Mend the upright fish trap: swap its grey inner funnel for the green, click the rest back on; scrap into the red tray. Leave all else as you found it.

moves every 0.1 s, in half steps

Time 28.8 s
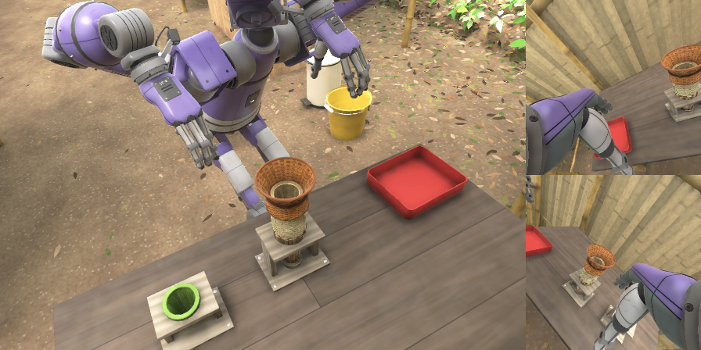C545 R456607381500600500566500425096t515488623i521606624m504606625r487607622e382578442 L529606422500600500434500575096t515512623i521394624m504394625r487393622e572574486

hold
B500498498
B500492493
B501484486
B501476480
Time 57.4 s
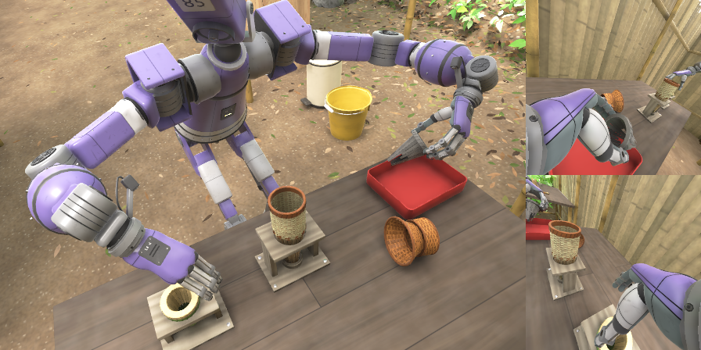C545 R453644333509598518589500455088t515495625i521598625m504598625r487599622e378622384 L586652421420559493492500600067t515494624i521412625m504411625r487417622e580632507

R459510481473488514500 L505524505
R463516481476490512500 L502508500
R476528488485492507500
R489536494493496503500
R496526499
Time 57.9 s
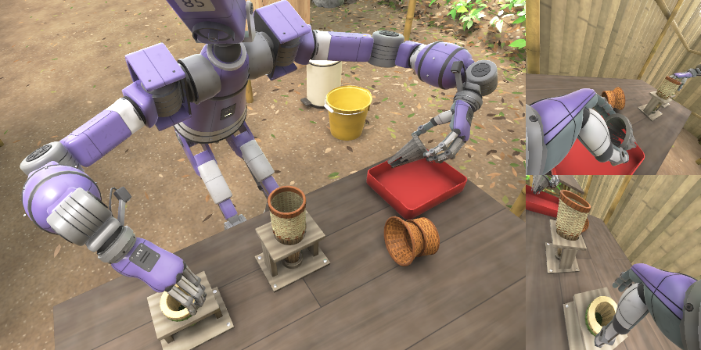C545 R444651329500600501593500463088t515495625i521598625m504598625r487599622e374622387 L587655422419559494492500600067t515494624i521412625m504411625r487417622e580632506

hold
hold
R500500500
R500502500 L500504500
R500510500e495494503 L500520500
R498520500 L500540500
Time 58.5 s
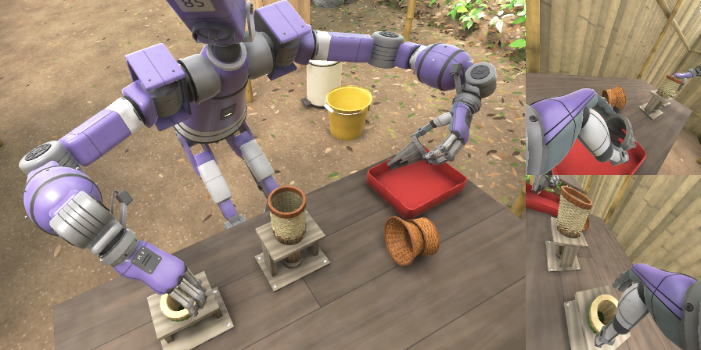C545 R444653329500600501593500463088t515495625i521598625m504598625r487599622e373622388 L587657422419559494492500600067t515494624i521412625m504411625r487417622e580633506

R498524498498500500500 L500558500
R500526500t500502500i500498500m500497500r500497500 L502566500
R500522500t500508500i500492500m500491500r500492500 L506560499t502463494r500504500
R500518500t499511500i500489500m500487500r500488500 L514548500t501472497i499516499m500510499r500503500
R500512500t499510500i500489500m500488501r500488500 L516536501498500500500t500491500i500505500m500503500r500501500
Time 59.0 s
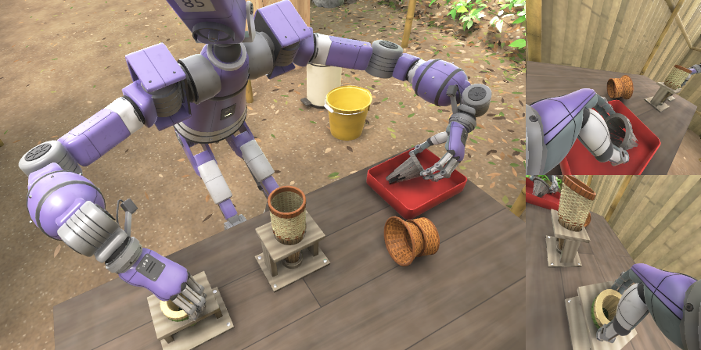C545 R444659329500600500593500463071t515503625i521589626m504589625r487588622e372623389 L589673422419559494492500600068t515495624i521412625m504411625r487417622e578639503

Rt500503500i500495500m500498500r500495500 L514532502t500501500i500499500m500499500r500499500
Rt500512500i499496500m500498499 L508520501t500501500i500499500m500499500r500498500
Rt501527499i499489500m500494499 Lt500501500i500498500m500498500r500497500
Rt502537495i499482499m500489499 Lt500501500i500498500m500498500r500497500
Lt500506500i500495500m500495500r500493500
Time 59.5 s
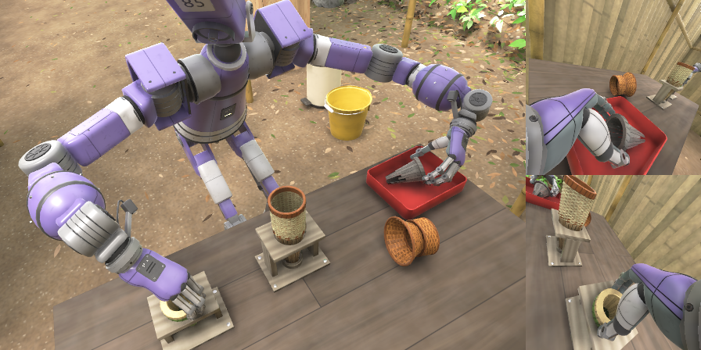C545 R444659329500600500593500463067t516506625i521588626m504589625r487585622e372623389 L590676422419559493492500600074t515498624i521409625m504408625r487414622e578641501

Rt502536494i499479498m501485498r500497500 Lt500509500i500491500m500491500r500487500
Rt501535494 Lt500506500i500494500m500494500
Ri499478498 Lm500498500
Rt501536494r501495500
hold
Lt500499500
R500496500 L502496500
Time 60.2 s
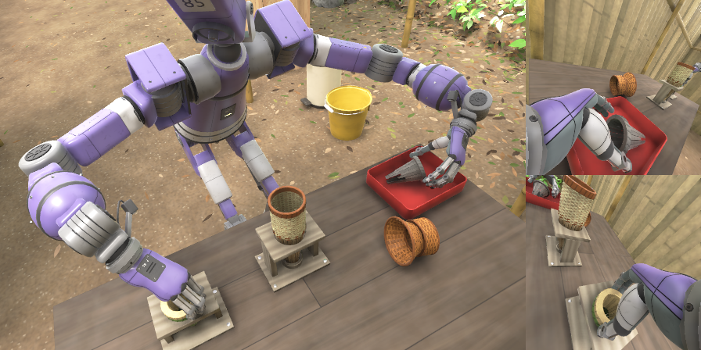C545 R444659329500600500593500463067t516506625i521587625m504589625r487583622e372623389 L590676422419559493492500600088t515505624i521402625m504402625r487402622e578641501

R500478500 L508480499
R500454498 L516458499t500503500i500497500m500497500r501497500
R500426498 L521436496501500496500t500508499i500492499m500492500r501492500e508466489
R500402500 L518424487501498492500r500492500e510458490
R502394502 L500438467503496484500
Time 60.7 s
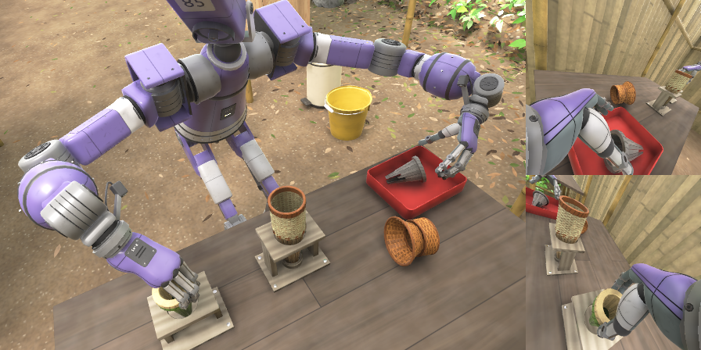C545 R444644328500600500593500463067t516506625i521587625m504589625r487583622e374620386 L594663420421561493492500600096t515511623i521395624m504395626r488394622e579634499

R507396505 L479458448502496474500
R520400512500504500500 L465470433503494468500
R539408523500510500500 L460474426504494466500
R559422537500514500500t500536494i500479498 L457474421504494464500
R573438547500516502500 L457476421505494462500
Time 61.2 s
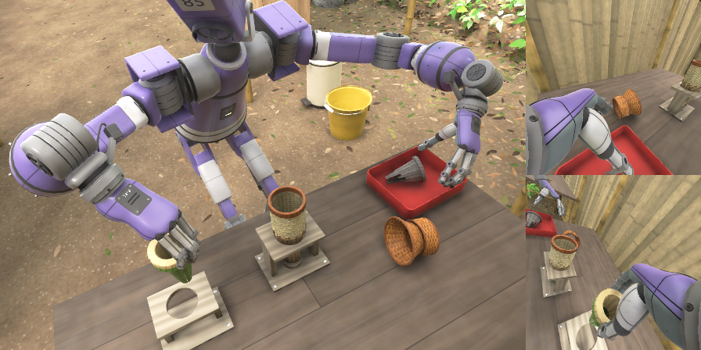C545 R450620332500600500591500458067t516506625i521587625m504589625r487583622e385614380 L587656405440579493487499599096t515512623i521394624m504394626r487393622e580628495

R579450550500518502500 L457476421505492462500
R584452553500520500500e550466480 L455476421505492462500e497466449
R584456553500520498500e554462483 L455478421504494464500e492462440
R582458553500518498500e562464484 L456478423506494465500
R584466553500514498500e569466486 L456482423506494465500
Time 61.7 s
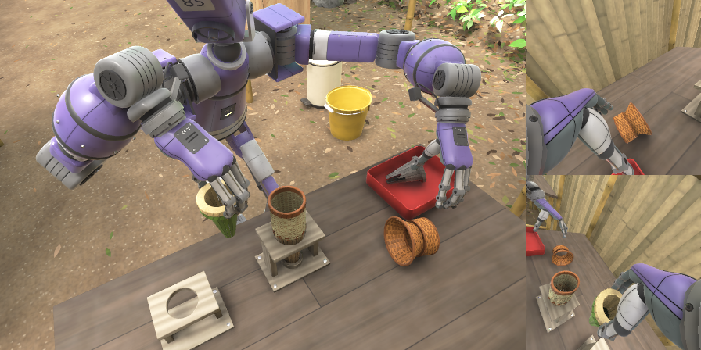C545 R475605348500600500581500441067t516506625i522587625m504589625r488583622e400605375 L575650381474596495480500598096t515512623i521394624m504394626r487393622e578619480

R586474555500512500500e575468489 L456490423506494465500
R588486556500508500500e572474492 L463512433507494469500
R586496553500504498500e572474496 L469534444507494473500
R568502542 L481548466503496482500
R547504531 L490546486
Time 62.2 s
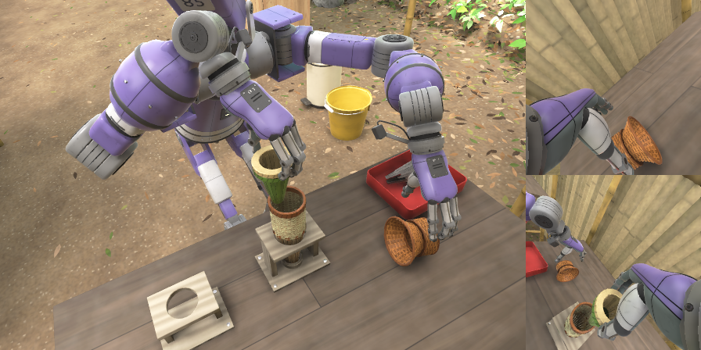C545 R497602362500600500577500436067t516506625i522587625m504589625r488583622e418598373 L567655365500600500475500597096t515512623i521394624m504394626r487393622e571616463

R524502516500500500500 L496528497
hold
L500500500
hold
hold
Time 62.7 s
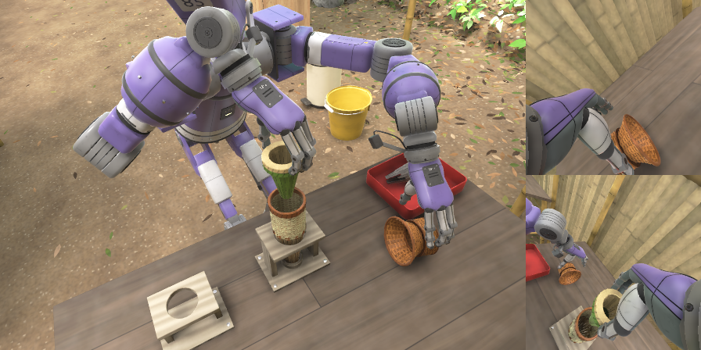C545 R500602364500600500577500436067t516506625i522587625m504589625r488583622e420598373 L567658365500600500475500597096t515512623i521394624m504394626r487393622e571618463

hold
L502500500
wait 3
R500518500t502544491i498475497m500484498r500495499 L500514502
R500538500t502546490i498474497m500483498r500494499 L499530504
R500556500t502546489m501483497 L499542504
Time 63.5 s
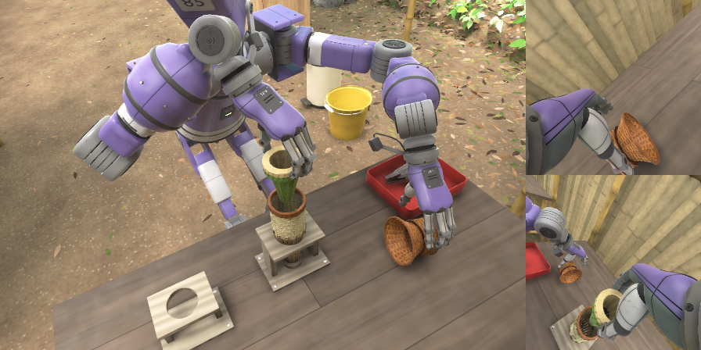C545 R500606364500600500577500436067t516506625i521587625m504588625r487583622e419600372 L567661365500600500475500597096t515512623i521394624m504394626r487393622e571619463

R500566500 L500546502
R500572500 L502550500
R498568500 L500550500t500493501i500503501m500503500r500503500
R500550500 L500542500t500487501i500508501m500508500r500509500
R500534500e488512500 L500532500t500485501i500511501m500511500r500511500
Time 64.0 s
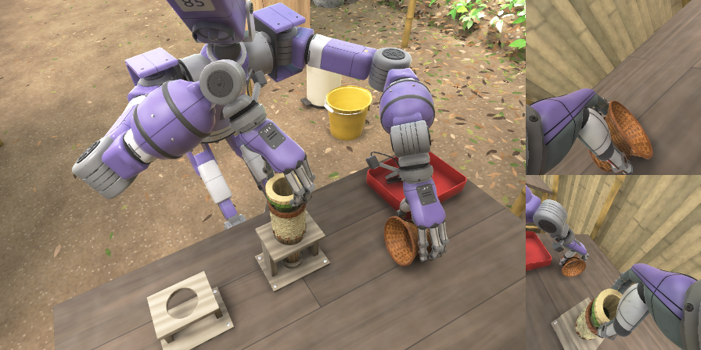C545 R500623364500600500577500436067t516506625i521587625m504588625r487583621e415610371 L567674365500600500476500597092t515505624i521398625m504397625r487397622e571626464

R500526502 L500518500t500487500i500512500m500511500r500511500
R500522500 L500506500t500487500i500511500m500512500r500511500
R500522500 Lt500491501i500502501m500501500r500501500
R498526498 Lt500471498i500510501m501505500r500503500
R498522498 Lt502454492i499520500m501510499r501505500
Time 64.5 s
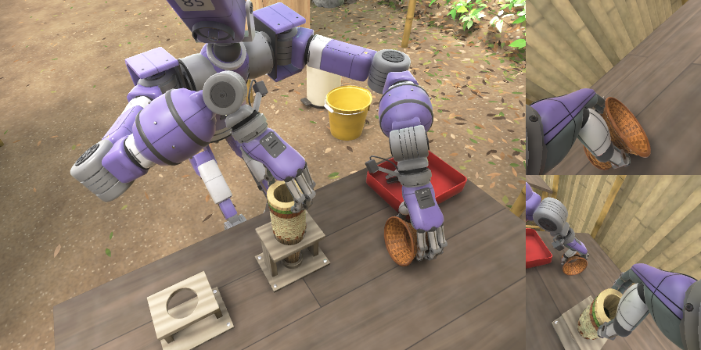C545 R500627364501600499577499436067t516506625i521587625m504588625r487583621e413612371 L567676366500600500475500597076t516497624i521407626m504404625r487405622e571627464

Lt502451489i499525499m500514499r501507501
Lt502451489i500526499m500516499r500508501
Lt502451488i500526498m500517498
hold
Lm500517499
